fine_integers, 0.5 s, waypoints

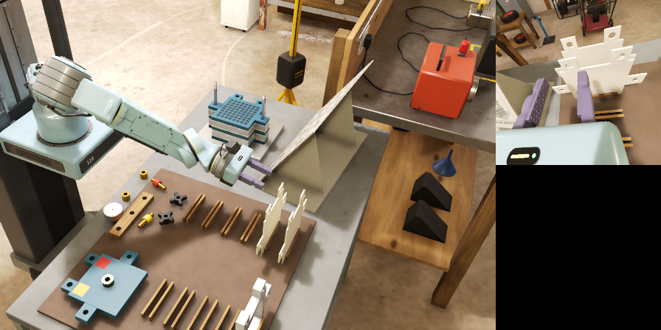R 746 -83 164, 98 1 -21, 1 -100 0, 42. Base. Camera 1027 -869 962, -28 69 -66, 91 40 4
74595,-8260,16395,-24366,-143,-19788,4167,0,0,0

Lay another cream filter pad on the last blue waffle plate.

78494,-8169,14808,-24418,-55,-19827,4167,1,8,0
